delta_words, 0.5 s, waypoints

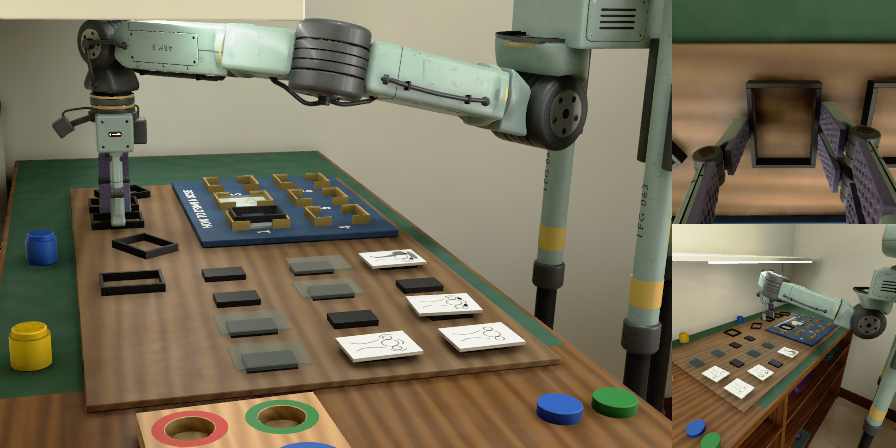R -319 375 1386, 0 100 1, -27 -1 96, 55. Base. Camera 1209, 1 27 96, 100 -2 0

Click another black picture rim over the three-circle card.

R right 6 up 16 away 3 ccw 1 close 9 B500500500
